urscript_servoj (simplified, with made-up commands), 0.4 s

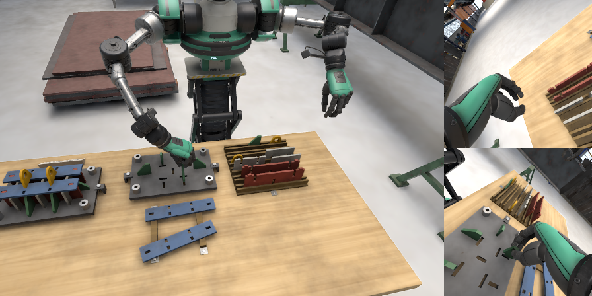R joints 79 44 -92 65 123 -67 -81, 532 -212 106, 0 -2 -100, -1 100 -2, 3, tips 15 38 125, 24 56 125, 6 56 125, -10 43 56, -22 42 51. L joints 89 68 -80 106 68 -70 41, 531 290 286, 0 1 -100, -100 -1 0, 15, tips 15 -32 124, 23 -62 125, 6 -62 125, -10 -40 66, -22 -39 60. Torso joints 375. Base. Camera 1193 -227 794, -71 17 -68, 19 98 4
right: servoj([1.3727, 0.7685, -1.5985, 1.1381, 2.1382, -1.1728, -1.4077])
right: rq_move(248)
right: set_thumb([0.015, 0.038, 0.125])
right: set_index([0.024, 0.056, 0.125])
right: set_middle([0.006, 0.056, 0.125])
right: set_ring([-0.010, 0.043, 0.056])
right: set_little([-0.022, 0.042, 0.051])
left: servoj([1.5618, 1.1827, -1.3912, 1.8482, 1.1862, -1.2228, 0.7173])
left: rq_move(214)
left: set_thumb([0.015, -0.032, 0.124])
left: set_index([0.023, -0.062, 0.125])
left: set_middle([0.006, -0.062, 0.125])
left: set_ring([-0.010, -0.040, 0.066])
left: set_little([-0.022, -0.039, 0.060])
set_torso([0.375])
set_base([0.000, 0.000, 0.0000])

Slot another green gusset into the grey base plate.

right: servoj([1.3465, 0.7606, -1.5929, 1.1258, 2.1320, -1.1516, -1.4273])
right: rq_move(255)
right: set_thumb([0.017, 0.054, 0.119])
right: set_index([0.023, 0.048, 0.123])
right: set_middle([0.006, 0.048, 0.122])
right: set_ring([-0.010, 0.042, 0.056])
right: set_little([-0.021, 0.041, 0.051])
left: rq_move(213)
left: set_index([0.023, -0.061, 0.125])
left: set_little([-0.021, -0.039, 0.060])
